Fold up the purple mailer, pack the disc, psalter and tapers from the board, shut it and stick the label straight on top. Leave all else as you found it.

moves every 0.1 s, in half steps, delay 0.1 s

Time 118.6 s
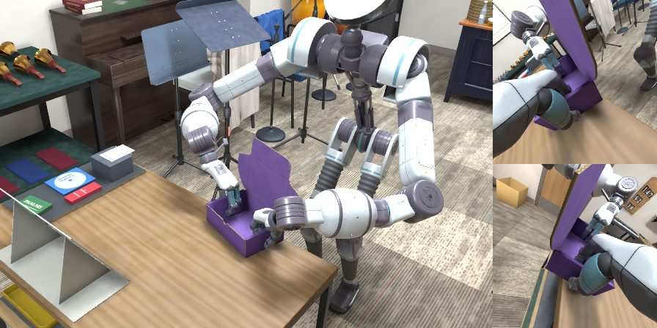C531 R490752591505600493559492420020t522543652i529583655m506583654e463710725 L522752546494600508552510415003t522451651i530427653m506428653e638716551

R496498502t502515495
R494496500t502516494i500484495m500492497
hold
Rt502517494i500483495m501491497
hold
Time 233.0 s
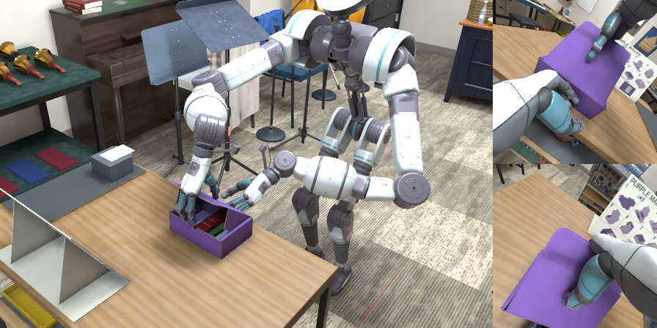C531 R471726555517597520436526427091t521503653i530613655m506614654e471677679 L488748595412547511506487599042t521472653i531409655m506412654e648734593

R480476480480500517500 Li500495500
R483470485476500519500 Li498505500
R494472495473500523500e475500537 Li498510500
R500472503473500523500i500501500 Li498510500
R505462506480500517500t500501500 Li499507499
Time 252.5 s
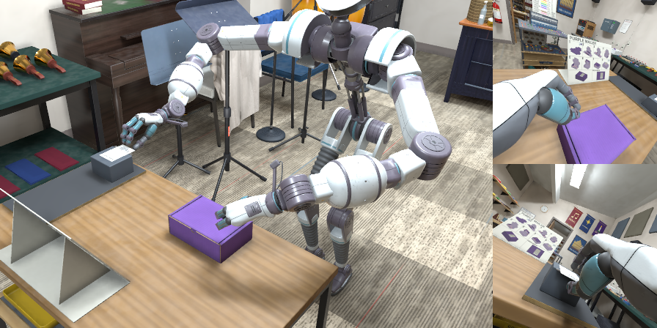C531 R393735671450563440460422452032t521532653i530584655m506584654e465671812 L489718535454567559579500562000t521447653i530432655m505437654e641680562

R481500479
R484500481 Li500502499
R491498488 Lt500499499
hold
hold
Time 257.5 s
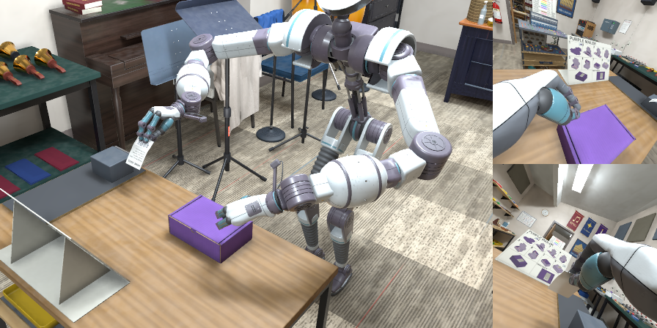C531 R418710633450562440460422452000t521548653i530564655m506565654e457679792 L489718535454567559579500562000t521447653i530432655m505437654e641680562

R574500413e487544416
R576500414e491546411
R576500414e495544406
R576500414e498542404
R576498414e504540401
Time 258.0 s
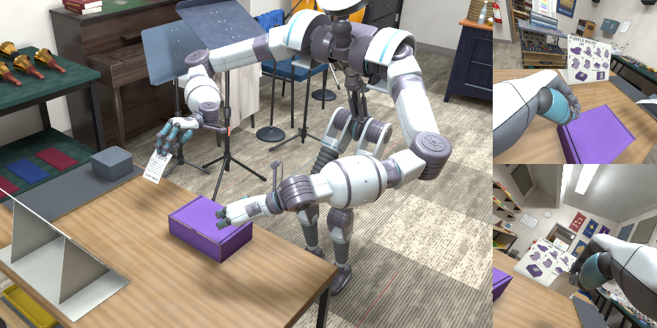C531 R437710610450562440460422452000t521548653i530564655m506565654e454691769 L489718535454567559579500562000t521447653i530432655m505437654e641680562

R576500414e508538399
R576502414e512536397
R576502414e517534396
R576498414e523532395
R576498414e528528394
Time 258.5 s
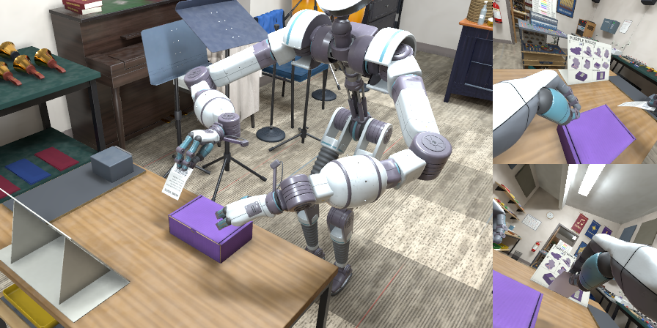C531 R457711587450562440460422452000t521548653i530564655m506565654e457700743 L489718535454567559579500562000t521447653i530432655m505437654e641680562

R576502414e531526394
R573502417e535522399
R566508427500500500500e535520412
R550514442e533518432
R528530469e523520465
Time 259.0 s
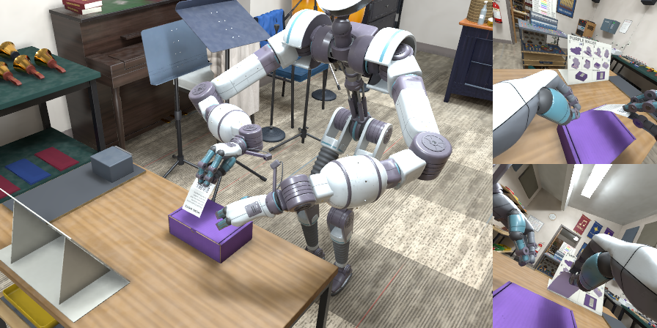C531 R476711566450562440460422452000t521548653i530564655m506565654e465707716 L489718535454567559579500562000t521447653i530432655m505437654e641680562

R510534490e513516492
R500522500
Rt503510497m500498499
hold
hold
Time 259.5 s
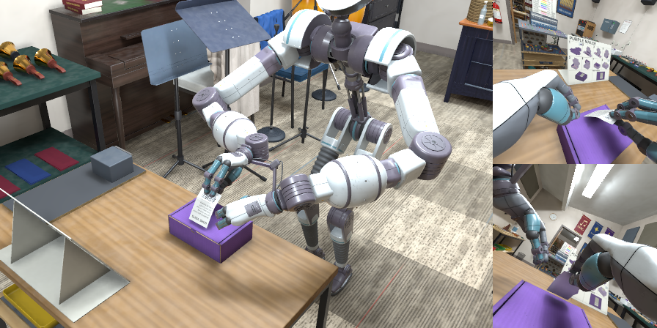C531 R480717562450562440460422452000t521548653i530564655m506565654e469710712 L489718535454567559579500562000t521447653i530432655m505437654e641680562

R502518504
R506534509
R509542514
R513534517e506516512
R515532516e504512511
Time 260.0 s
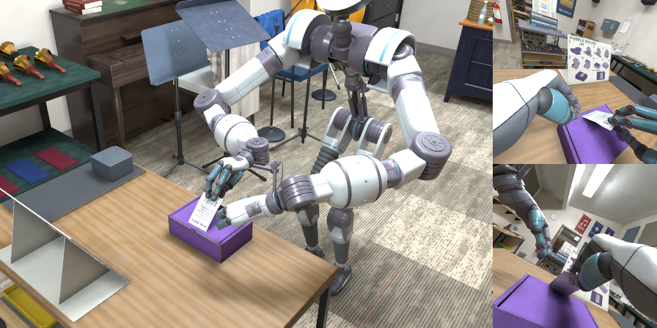C531 R481722563450562440460422452000t521548653i530564655m506565654e470713714 L489718535454567559579500562000t521447653i530432655m505437654e641680562

R512530514e504512511
R510530513
R509530512
R507530510
R506528509
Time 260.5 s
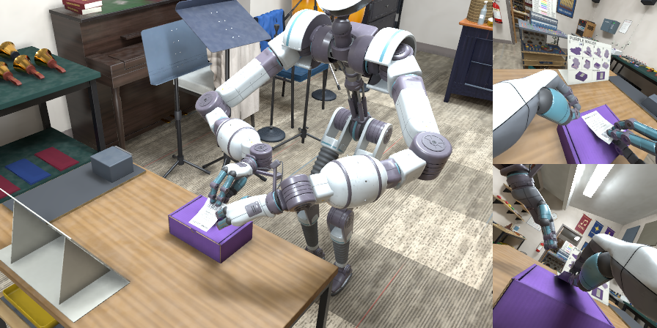C531 R484730567450562440460422452000t521548653i530564655m506565654e471717717 L489718535454567559579500562000t521447653i530432655m505437654e641680562

R504516505
hold
hold
hold
hold
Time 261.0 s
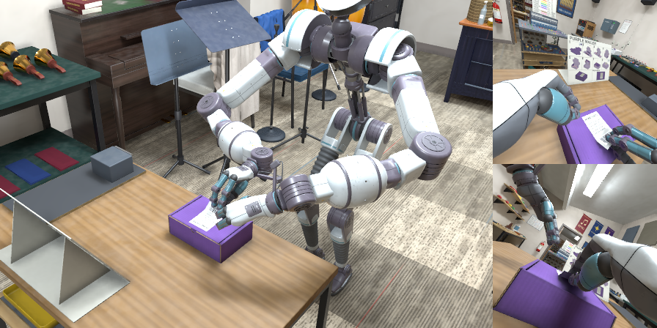C531 R485734568450562440460422452000t521548653i530564655m506565654e473719718 L489718535454567559579500562000t521447653i530432655m505437654e641680562

hold
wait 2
L477514525
L449528552
R499500502 L431540573
L429540572e454508506
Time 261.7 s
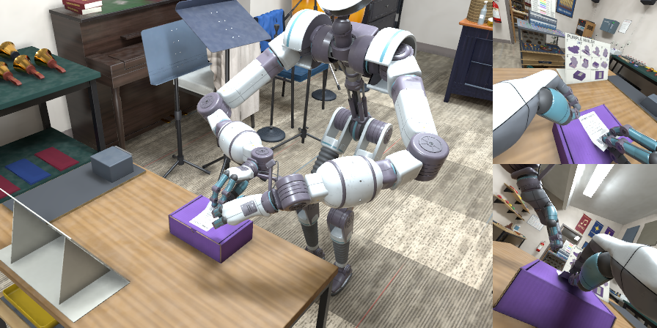C531 R485734568450562440460422452000t522548653i530564655m506566654e473719718 L483722542454567559579500562000t521447653i530432655m505437654e635683563

L441536563
L456528550
L476526529
L488522513
L497524500
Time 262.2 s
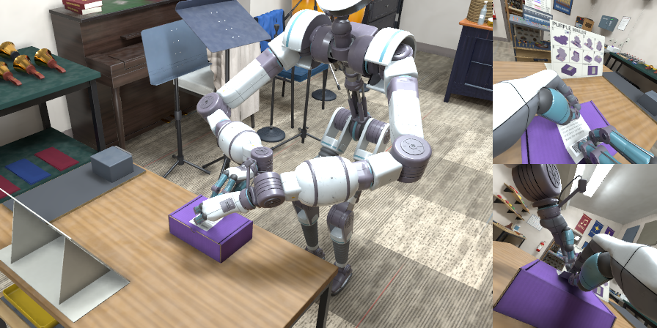C531 R485734568450562440460422452000t522548653i530564655m506566654e472719718 L471729554454567559579499562000t521447653i530432655m505437654e628684564

L500524500
L502524501
L500522500
L500518500498500499500
L502518501
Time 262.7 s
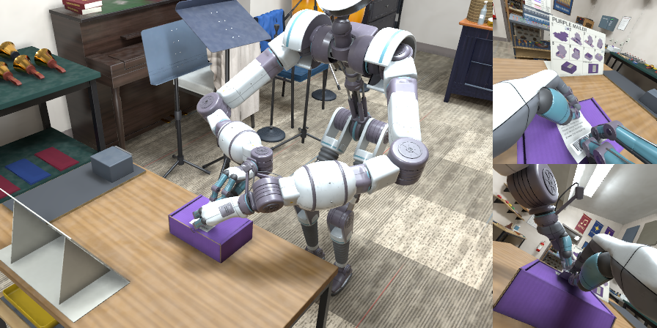C531 R485733568450562440460422452000t522548653i530564655m506566654e472719718 L470734554454566559578500562000t521447653i530432655m506438653e627687565

Lm500498501
hold
Rt501507498i500495498m500498499
R498496499t500502500i500498500m500499500 L503520500
R498492499t500499500i500501500m500501500e495490496 L501524498
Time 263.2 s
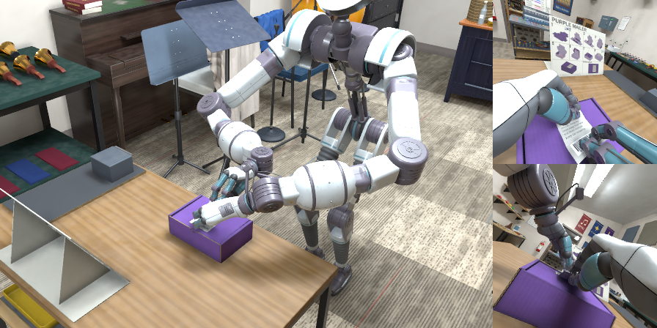C531 R485734568450562440460422452000t522548653i530564655m506566654e472719718 L470734555454567558578500562000t521447653i530432655m506438652e627687565

R497492498i500501500
R495492496t500499500i500502500m500501500 L503524500
R497492498t500500499i500505501m500502500
R497490498t500499499i500507500m500504500
R497490498t499495499i500514499m500507500
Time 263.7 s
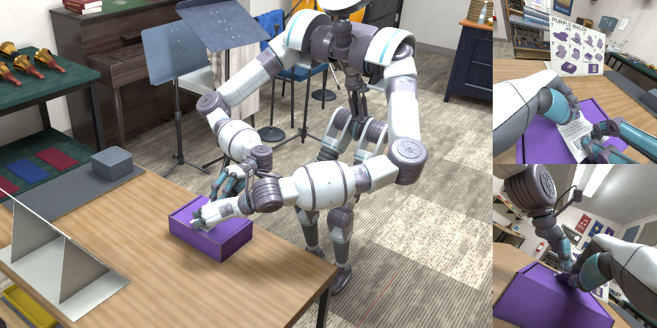C531 R485731568450562440460422452000t522544654i530562655m506567654e472717718 L470734555453567558578501562000t521447653i530432655m506439652e627688565

R498486499t499491499i500510498m500510500
R500486500t498488499i500514500m500510500
R503484502t498491499i500508501 Lt501498499
R508484509t498494499
R513482517t498498499i500501500 Li500502499m499494504
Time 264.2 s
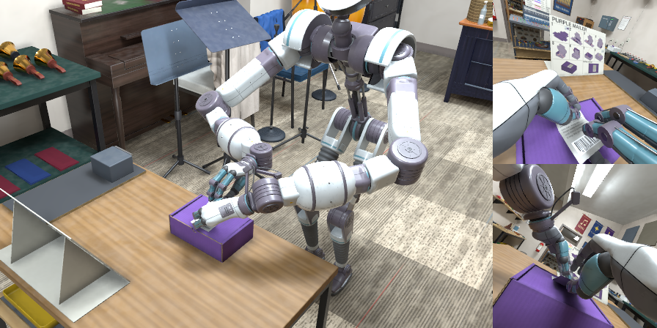C531 R484729568450562440460422452028t522531653i530579654m506579654e471717718 L470735554454567558578500562000t522448653i530432655m506442650e627688565

R513480522t498501499e490492510
R510476527t498503499e487488515
R496472546t499505499e478484536
R477468568t499506499e471478563
R463464584t500505500e464470583
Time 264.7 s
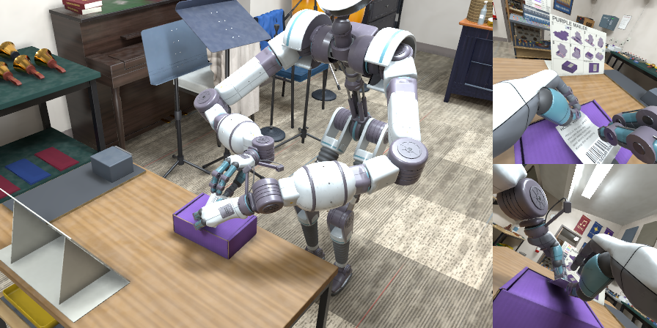C531 R485724574450562440460421453030t520530652i530580654m506580654e468715722 L471735554454567558578500562000t523448653i530433654m506443649e627688565

R456462590t500504500e464464593
R454464593t501503501e465460598
R454462593e470456602
R455464591e474452603
R457464585e479450596
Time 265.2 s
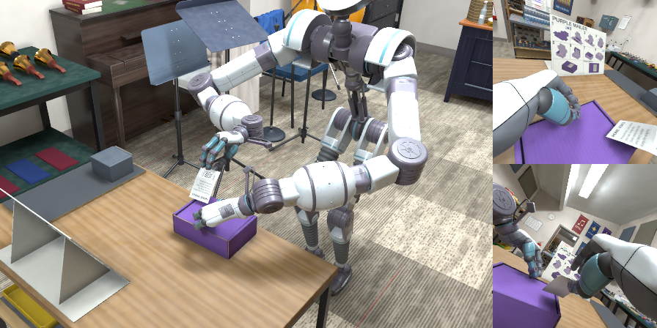C531 R475714598450562440460422452024t521536653i530580654m506580654e459705747 L471735554454567558578500562000t523448653i530433654m506443649e627688565

R466474567t501499500e486460577
R477482545e494472552
R487492520
Rt500499500
Rt500499501
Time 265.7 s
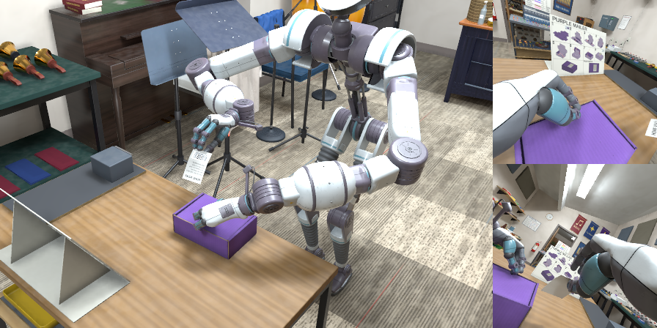C531 R468707614450562440460422452025t522535653i530580654m506580654e456696764 L471735554454567558578500562000t523448653i530433654m506443649e627688565

Rt500499501
hold
hold
R497504498
R495504496
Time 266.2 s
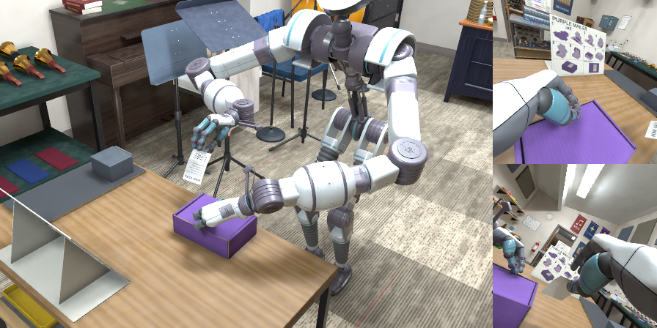C531 R468707614450562440460422452026t521534654i530580654m506580654e456696764 L471735554454567558578500562000t523448653i530433654m506443649e627688565

hold
Rt500500499
hold
hold
Lt500498499
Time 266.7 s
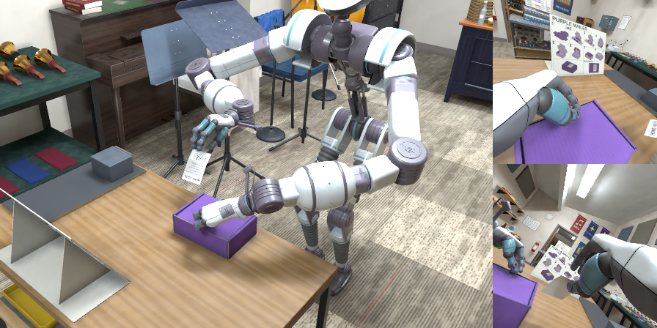C531 R468707614450562440460422452026t521534653i530580654m506580654e456696764 L471735554454567558578500562000t523448653i530433654m506443649e627688565

hold
L500510503
L502490501
L512474497500498500500m499493505e517480490
L536472485502496501500m499495503e541478488
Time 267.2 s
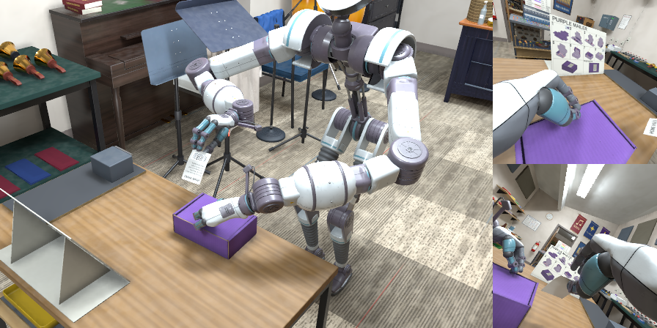C531 R468708614450562440460422452026t521534653i530580654m506580654e456697764 L471734554454567558578500562000t523448652i530433654m506440651e627687565

R505500486500502500500 L561482475500494500500e563480489
R517500453500504500500 L573494472500494500500e570488492
R528500419500506500500 L567500473502494501500m500501500e566492494
R535502399500506500500 L559508474502494501500
R535502392500508500500e522534369 L541514481500496500500
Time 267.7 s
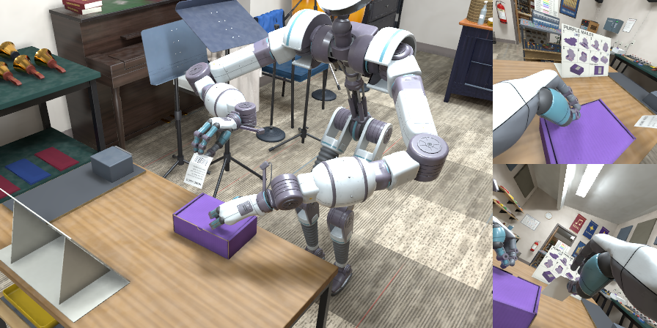C531 R470707605449562441459422453026t521534653i530580654m506580654e457701753 L485730549451567556575500566000t522448652i530433654m505436654e642682562

R537498393500508500500e529526367 L523514489m501500500
R538496394500508500500t500500501e532522372 L508518499
R536504397500506500500e538522381 L502526501
R531508408500506500500e536514400 L500522500t501497500
R523522435500504500500
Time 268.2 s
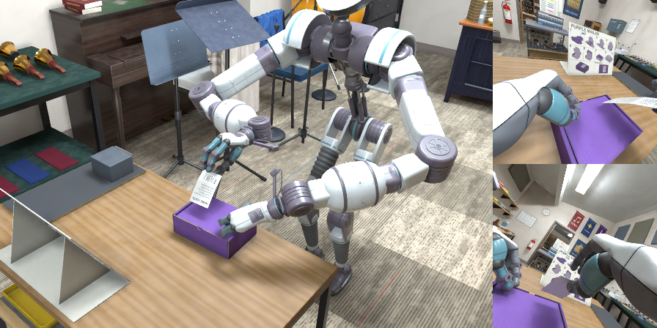C531 R479707577445563444456422456026t521534654i530580654m506580654e465708720 L490734546450567555574500567000t522448652i530433654m506437654e647684563

R514532461 Lm500499501
R507540478
R503534485t500501499
R500522493 Lt501498499
R500506497
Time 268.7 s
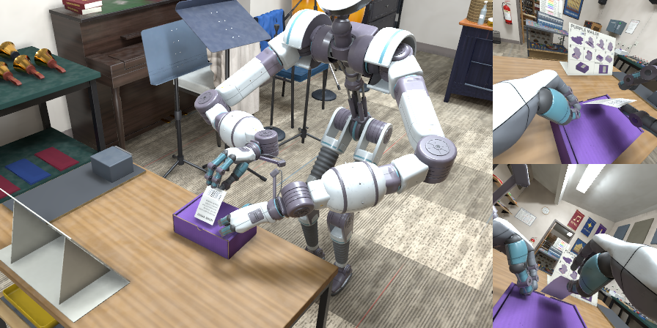C531 R483715567444563446455422457026t521534654i530580654m506580654e471712710 L490734546449567554574501567000t522448653i530432654m506437653e647684563

hold
Rt500499500
hold
hold
hold
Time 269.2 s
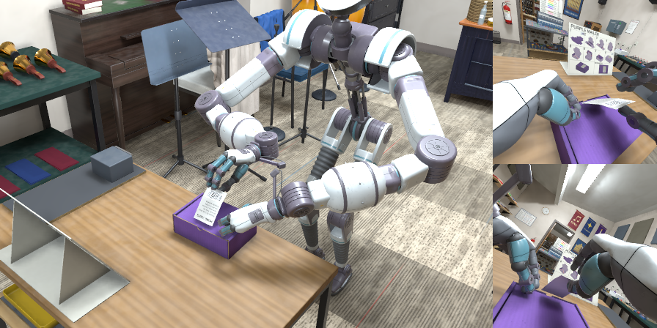C531 R483715567444562445455422457026t521534653i530580654m506580654e471713710 L490734546449567554574501567000t522448653i530432654m506437653e647684563

hold
hold
hold
R502510501e499498502
R504520505e501504506
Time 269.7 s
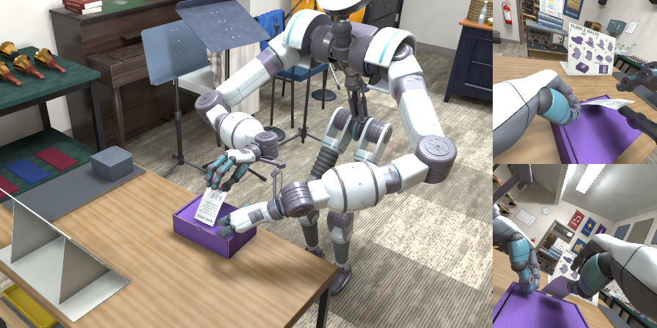C531 R483715567444562445455422457026t521534653i530580654m506580654e471712710 L490734546449567554574501567000t522448653i530432654m506437653e647684563

R505524506e502508507
R507524508e504510508
R507524510e504512511
R509530514e505514514 Lt501497499
R509532514e505514514
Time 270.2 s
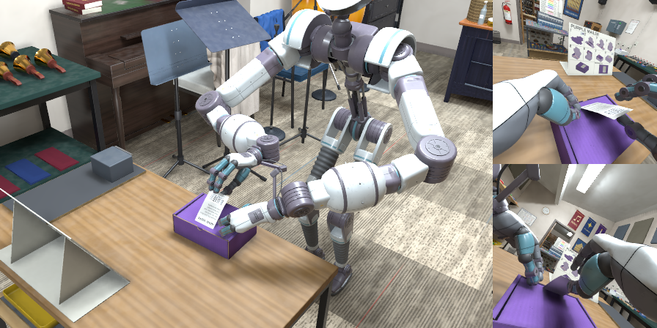C531 R485720569444562445455422457026t521534653i530580654m506580654e472714712 L490734546449567554574501567000t522448653i530432654m506437653e647684563

R509530512t499500501e504514511
R507530510e506514509
R506532509e506514509
R505528506e506510509
R504526505e505508506
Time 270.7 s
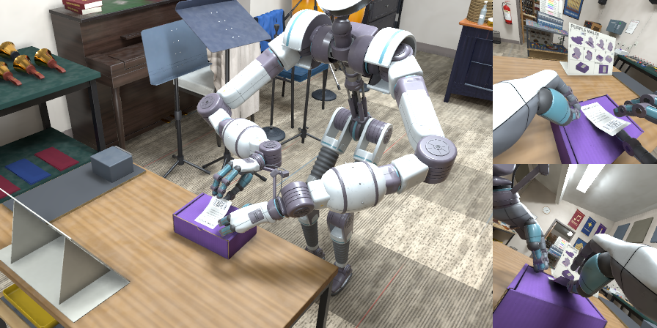C531 R487728572444562445455422457026t521534654i530580654m506580654e473718715 L490734546449567554574501567000t522448652i530432654m506437653e647684563

R503516502t501501499
hold
hold
hold
Rt501499500
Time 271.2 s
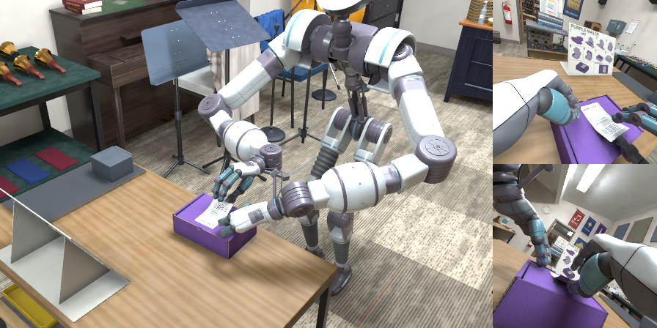C531 R488731573444562445455422457025t521535653i530580654m506580654e474719716 L490734546449567554574501567000t522448652i530432654m506437653e647684563

hold
R501500498
hold
hold
hold
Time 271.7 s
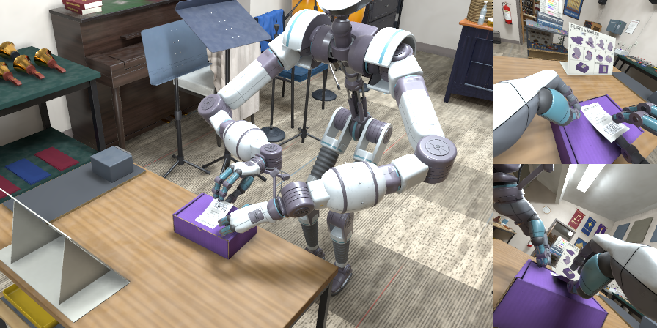C531 R488731573444562445455422457026t521534653i530580654m506580654e474719716 L490734546449567554574501567000t522448652i530432654m506437653e647684563

R498500496509498492500t502494500i500505500m500505500
R495500494518496486500t502489500i500508500m500508500
R493496490524496481500t502485500i500511500m500511500
R493496490527496477500t501484500i500510500m500510500e483468483
R494494488528494476500t501485500 L502514501501500498500
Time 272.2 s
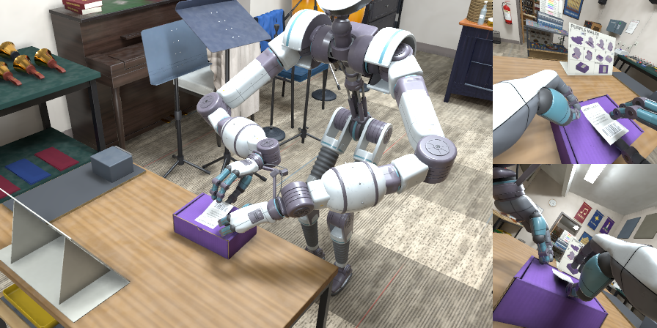C531 R487732573451572451450431448042t522526653i530588654m506588654e472717715 L490734546449567554574501567000t522448652i530432654m506438653e647684563

R493498490529494474500t500487500
R491502488529494474500
R488502489528494476500e487466478
R490502487528494476500t500496500e488464476
R491502488528494476500t499500500e492468474
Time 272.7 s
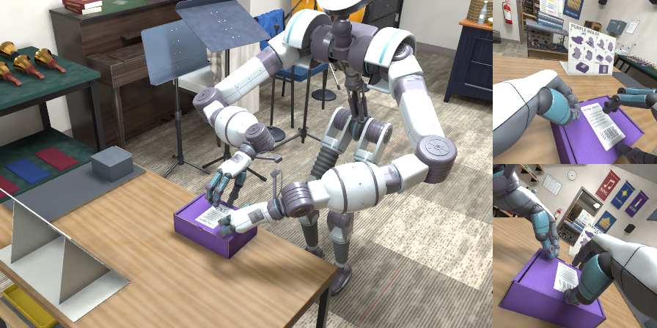C531 R486732571471591470441458431062t522513653i530594654m506594654e469708709 L490734546449567555574501568000t522448652i530432654m506438653e647684563

R493504490528494476500t499507500e496472472
R493506490528494476500t499510500e497474470
R494508491528494476500t500509500e501476468
R494510491527494477500e504478468
R498512493524494478500e505480469
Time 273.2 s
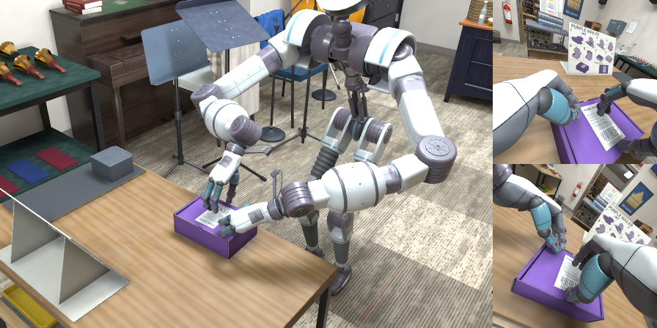C531 R486733569492599493439490422055t521519653i530595654m506594654e468701702 L490734546449567555574501568000t522448652i530432654m506438653e647684563

R498512496521496481500
R497510498516496485500
R500510497513498490500
R500506497508500493500
hold
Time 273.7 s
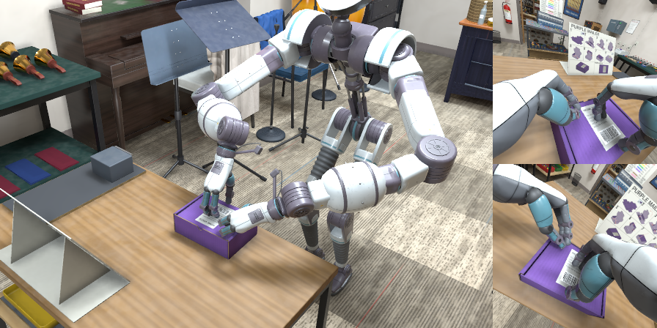C531 R486736569508599511442513419053t522521653i529595654m506594654e469698695 L490734546449567555574501568000t522448652i530432654m506438653e647684563

hold
hold
R499510504504498498500
R500512510508498496500
R504514518508500496500i501498500
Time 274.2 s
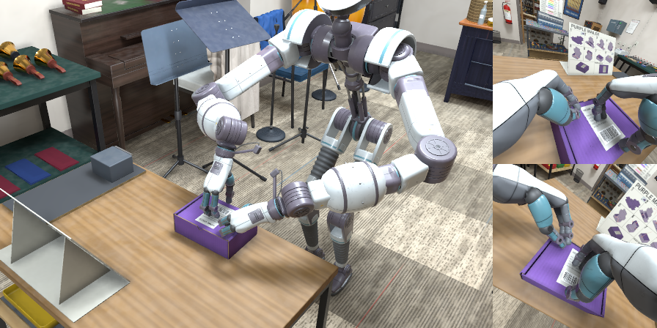C531 R486736570510599513443516419054t522521653i530596654m506594654e469697695 L490734546449567555574501568000t522448652i530432654m506438653e647684563

R511516526 L500514500
R518516533507500498500
R523514537i500495501
R523514537
R524514535i499495500
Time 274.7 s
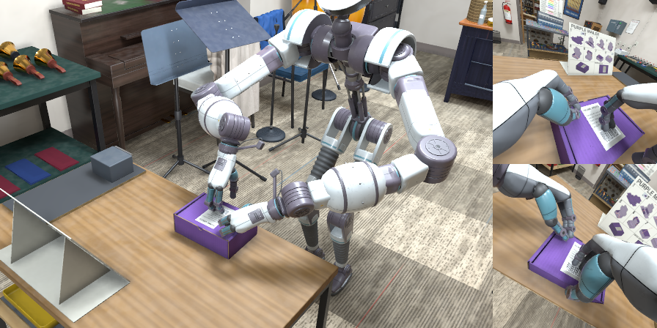C531 R490735577511598514443518420053t522522653i530596655m506594654e468699698 L490734546449567555574501568000t522448652i530432654m506438653e647684563

R526516519i499495500
R526516502i499495500
R513516482i500496500
R498516469
R482516460i501502500
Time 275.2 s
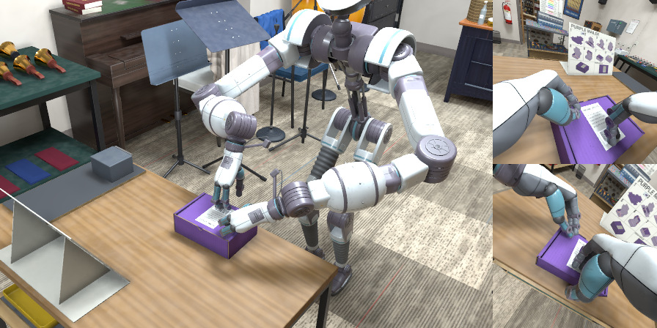C531 R494735578511598515443519420048t522522653i529587654m506593654e469700699 L490734546449567554574501568000t522448652i530432654m506438653e647684563

R475516457i501507501m500502501
R468516456i501509501
R466516458i501511502m500504502
R466518458i501513502m500505502
R468520459i501514502
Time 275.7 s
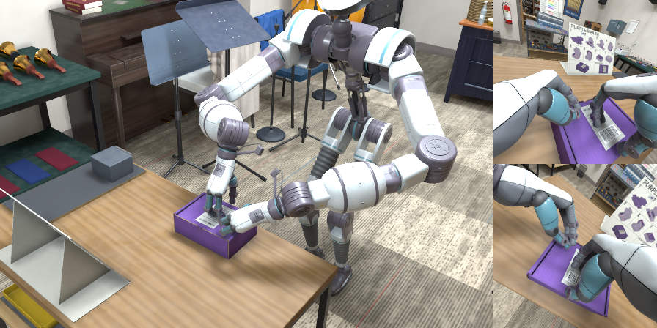C531 R487736566512598516443520420047t522522653i530587654m506591654e473697690 L491734546449567554574501568000t522448652i530432654m506437653e647684563

R467520461i500515502m500506502
R465520467i500516501m500506502
R463520485i500515501m500506502
R464520505i500515501
R462520521i499513501m499506501
